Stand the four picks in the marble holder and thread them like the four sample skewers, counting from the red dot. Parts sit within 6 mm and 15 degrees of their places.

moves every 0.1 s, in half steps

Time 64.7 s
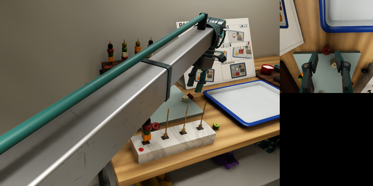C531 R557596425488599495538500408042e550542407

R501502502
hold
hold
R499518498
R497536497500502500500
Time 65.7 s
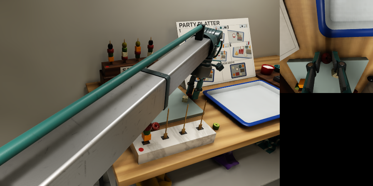C531 R556605425488599495537500407028e549549407

hold
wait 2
R504476500502496499500
R506448498506490500500
R501426485513480500500
R490422467519470499500
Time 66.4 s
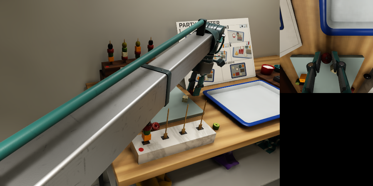C531 R556601425488599497540502408026e549544405

R476436447525464499500
R465448434527462498500
R459458424528460496500
R457464420528460494500
R457464418528458494500
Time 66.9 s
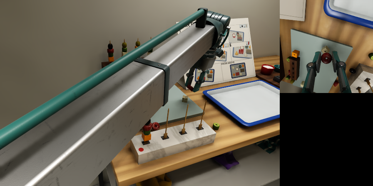C531 R550588412489599512564516425026e542535385

R455464419527460492500
R455464419527460492500
R457466420526460490500
R457464418526460488500
R457464418527460486500
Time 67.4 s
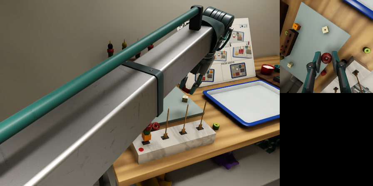C531 R541581396490596527583524449026e532530360

R455466419527462486500
R456466420526462484500
R457464420526462484500
R457464418527462481500
R457466418527464481500
